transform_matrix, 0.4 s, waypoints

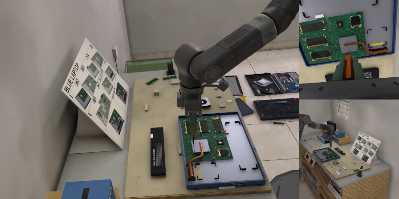R 485 445 131, 0 0 -100, -37 93 0, 17. Base. Camera 226 1138 724, 42 -72 -55, -89 -44 -10
matrix: -0.927 -0.374 -0.001 0.485 -0.374 0.927 -0.003 0.445 0.002 -0.003 -1.000 0.131; gripper: 0.017
base: 0.000 0.000 0.000

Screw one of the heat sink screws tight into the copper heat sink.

matrix: -0.265 -0.964 0.000 0.485 -0.964 0.265 -0.005 0.446 0.004 -0.001 -1.000 0.131; gripper: 0.000
